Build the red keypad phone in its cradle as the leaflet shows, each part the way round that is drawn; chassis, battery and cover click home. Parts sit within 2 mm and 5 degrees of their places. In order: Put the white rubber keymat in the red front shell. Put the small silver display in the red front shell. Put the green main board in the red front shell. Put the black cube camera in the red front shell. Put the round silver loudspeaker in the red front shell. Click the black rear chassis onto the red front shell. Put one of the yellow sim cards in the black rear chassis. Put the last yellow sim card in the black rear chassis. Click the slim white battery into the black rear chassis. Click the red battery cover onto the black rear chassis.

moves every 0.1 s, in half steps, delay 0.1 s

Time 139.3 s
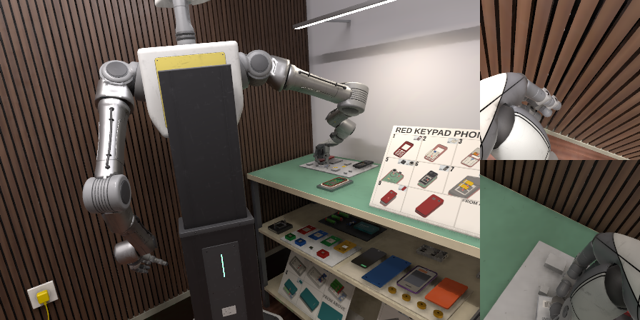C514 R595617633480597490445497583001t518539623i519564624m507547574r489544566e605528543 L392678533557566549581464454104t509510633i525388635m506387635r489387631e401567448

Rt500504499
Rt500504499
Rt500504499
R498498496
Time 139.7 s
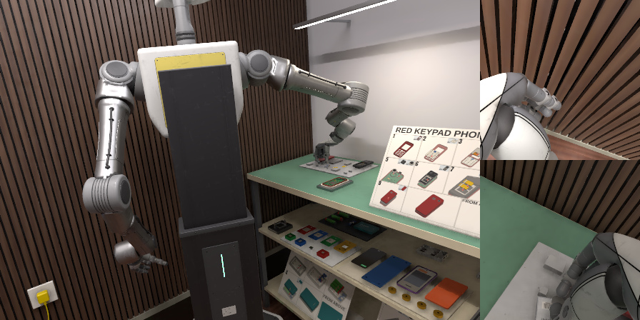C514 R595616633480597490445497583001t518539623i519564624m507547574r489544566e605528543 L392678533557566549581464454104t509510633i525388635m506387635r489387631e401567448

R499498486
R500498474
R496500468
R490498467
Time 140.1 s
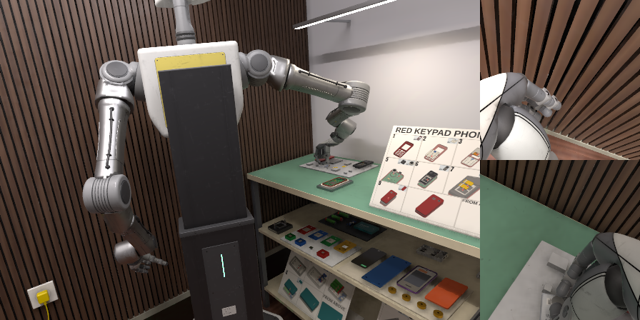C514 R595616630480597490445497583001t518539623i519564624m507547574r489545566e606527540 L392678533557566549581464454104t509510633i525388635m506387635r489387631e401567448

R484498471
R482498475
R480500476e505486484
R477502478
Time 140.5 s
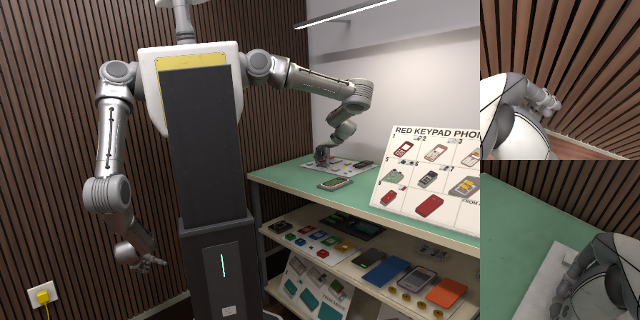C514 R593616624480597490445497584001t518539623i519564624m507547574r489544566e607525535 L392678533557566549581464454104t509510633i525388635m506387635r489387631e401567448

R477502480
R479502482
R487500489
R494500496
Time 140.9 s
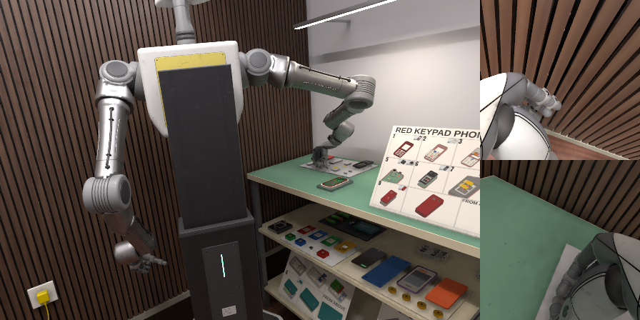C514 R589617620480597490445497584001t518539623i519564624m507547574r489545566e608523532 L392678533557566549581464454104t509510633i525388635m506387635r489387631e401567448

hold
hold
R496498498502500494500
R494498498507500488500
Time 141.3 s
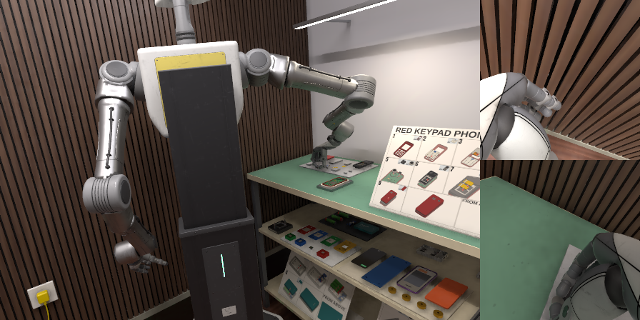C514 R588617619480597490445497584001t518539623i519564624m507547574r489545566e608523531 L392678533557566549581464454104t509510633i525388635m506387635r489387631e401567448

R492496493512502479500
R493496491516502473500
R489496489520500469500
R483496491522498470500t500502499i500498500m500500501
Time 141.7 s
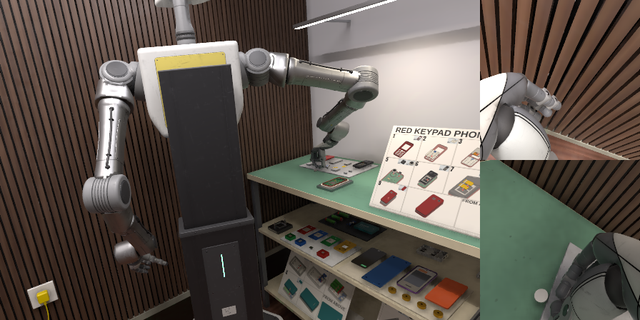C514 R588617618496600499445499584000t518541622i519561623m507547574r489545566e610516529 L392678533557566549581464454104t509510633i525388635m506387635r489387631e401567448

R481496491522498472500
R485498491522502470500t500502500i500499501m500500507r500499505
R489498491522502468500t500503501i500496501
R490500493522502468500
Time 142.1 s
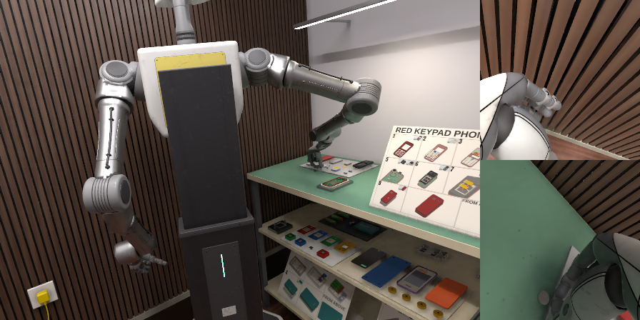C514 R586616617517598514445498583000t518543622i519561624m507546577r489544569e605526515 L392678533557566549581464454104t509510633i525388635m506387635r489387631e401567448

R492502495522502468500t500503501i500495500
R492504495522502468500t501503499i501497498m500501499
R492504495520500467500t501504499i501496498m500500497r500500498
R492504497520500467500r500500497
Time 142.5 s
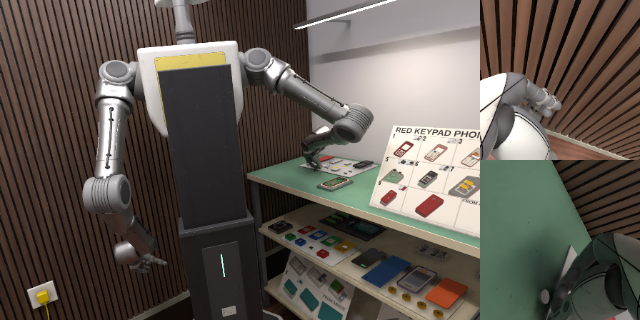C514 R585616617538588528445498583000t519545623i519558624m507547580r489544571e590545501 L392678533557566549581464454104t509510633i525388635m506387635r489387631e401567448

R492504497522502468500m500500497r500500497
R492504495522502468500m500500497r500501498
R492504495520502467500r500501498
R492506497518500469500m500500499
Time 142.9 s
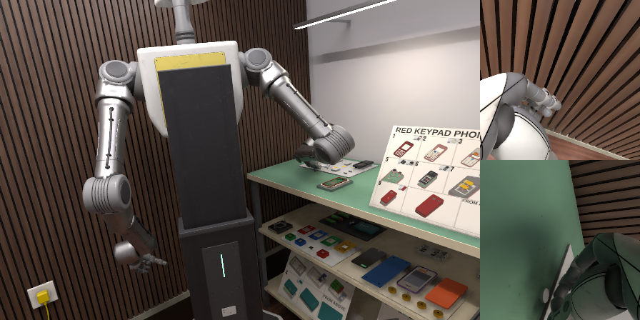C514 R585616617556573539445498583000t519545623i520558624m507547576r489544568e571560493 L392678533557566549581464454104t509510633i525388635m506387635r489387631e401567448

R494506500514500477500
R496504498509500485500
R498502498507502490500
R498502500502502496500
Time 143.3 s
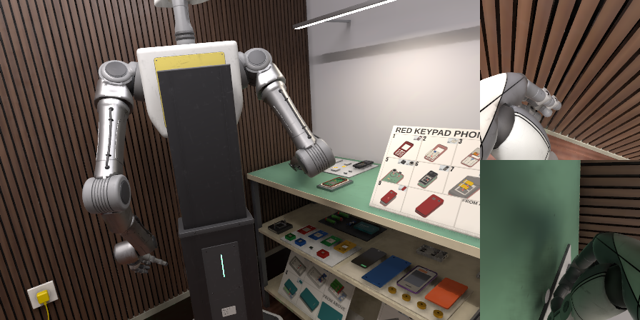C514 R584617616566560545444498583000t519545623i520558624m507547575r489545566e555569490 L392678533557566549581464454104t509510633i525388635m506387635r489387631e401567448

hold
hold
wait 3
R500498502
hold
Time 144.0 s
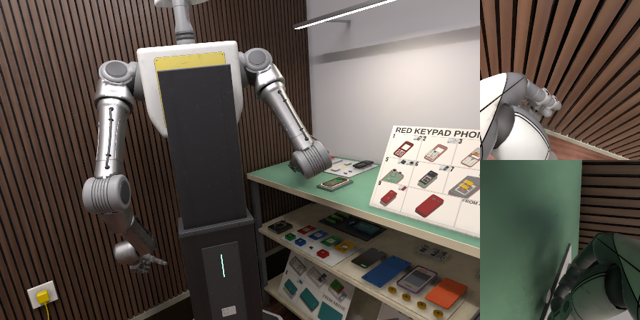C514 R584617616567559545445498583000t519545623i520558624m507547575r489545566e552570490 L392678533557566549581464454104t509510633i525388635m506387635r489387631e401567448

hold
hold
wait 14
R500496502496500506500t500502499i500497499
R500494502491498513500t499497499i499502499m500500502r500499502
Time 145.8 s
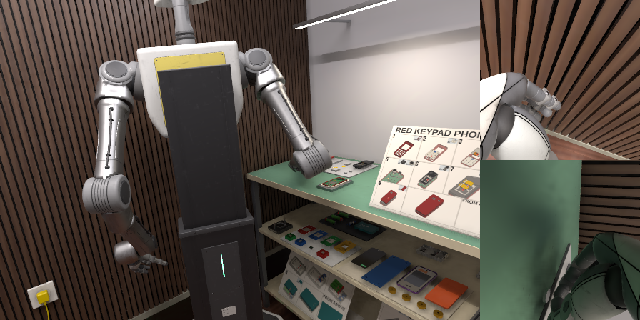C514 R584617617567560545445498584000t519545623i520558624m507547575r489545566e552570490 L392678533557566549581464454104t509510633i525388635m506387635r489387631e401567448

R502492502486498523500t498490500i499509499r500499504
R504492502482500529500t498487500i499511499m500499504r500499505
R504490502480500533500i499509500m500500502r500500503
R502490502478498532500m500500502
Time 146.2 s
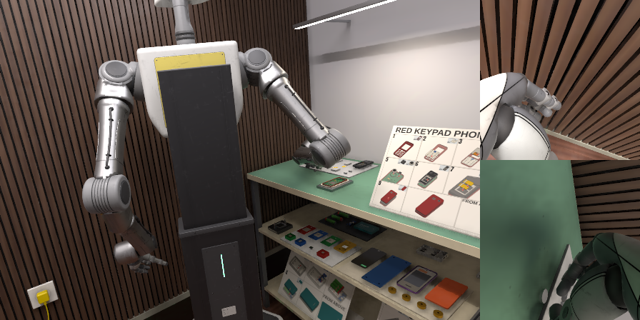C514 R585616617555574539445498583005t517535623i519567623m507546578r489543571e567562492 L392678533557566549581464454104t509510633i525388635m506387635r489387631e401567448

R502492502478498532500m500501501
R502494502478498532500
R504496502478498532500
R504496504478498532500
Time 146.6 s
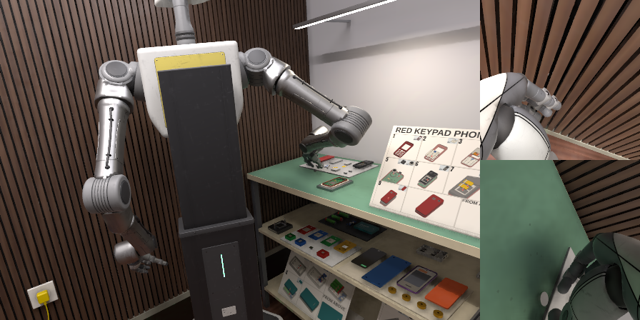C514 R584616616536590526444498583010t517532623i518569624m507547580r489544571e588547499 L392678533557566549581464454104t509510633i525388635m506387635r489387631e401567448

R502496504478500532500
R502496504480498533500
R502494502480498533500
R502496502478498532500e556374608
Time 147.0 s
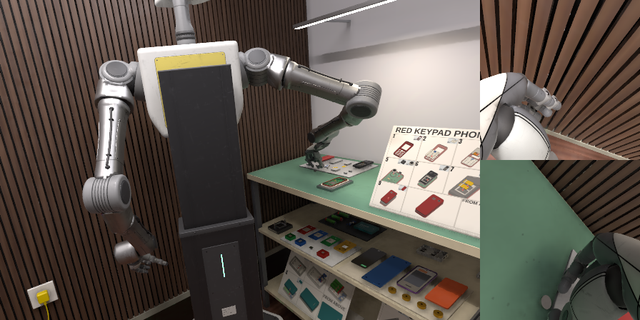C514 R584616617514598513444497583010t517532623i518569624m507547580r489544571e603528512 L392678533557566549581464454104t509510633i525388635m506387635r489387631e401567448

R502496502480500529500
R510498503482502523500e523406604
R510498503485500519500e507454569
R500496504484498523500e497516518
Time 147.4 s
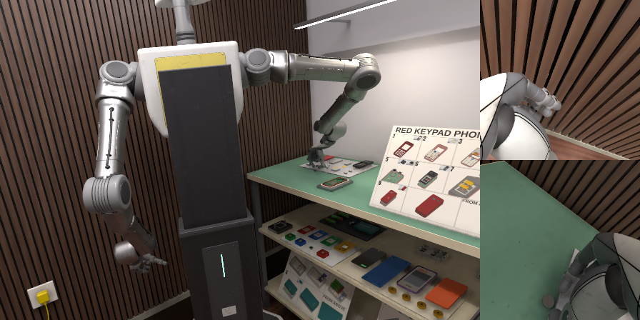C514 R586616616495600499445498583010t517532623i518569624m507547580r489544571e612506533 L392678533557566549581464454104t509510633i525388635m506387635r489387631e401567448

R494494504484498527500
R496496500486498523500
R498498500491498515500
hold
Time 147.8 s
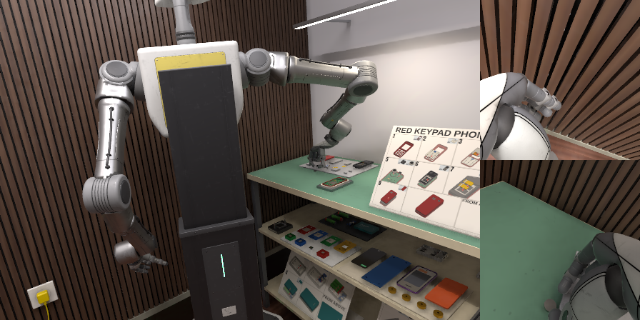C514 R585615616479597490444497583010t517532623i518569624m507547580r489544571e611511534 L392678533557566549581464454104t509510633i525388635m506387635r489387631e401567448

R496500502498500502500
R498498500
hold
R498500498
